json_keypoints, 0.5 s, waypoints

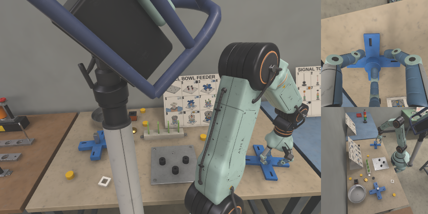R 182 -339 84, 1 -1 -100, 71 71 0, 46, tips 0 -31 146, 27 16 146, -27 15 146. Base. Camera -312 150 718, 84 -6 -54, -11 -99 -5
{"arm": {"points": [180.7, -338.3, 204.3, 158.3, -362.4, 84.3, 205.1, -315.7, 84.4], "thumb": [0.0, -31.1, 146.3], "index": [26.8, 15.6, 146.0], "middle": [-26.9, 15.5, 146.4]}, "base": [0.0, 0.0, 0.000]}

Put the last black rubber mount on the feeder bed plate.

{"arm": {"points": [182.3, -337.7, 203.5, 158.8, -362.3, 83.8, 205.7, -315.3, 83.3], "thumb": [0.0, -31.2, 146.3], "index": [27.4, 16.0, 146.0], "middle": [-27.6, 16.1, 146.3]}, "base": [-1.9, -51.5, -0.057]}
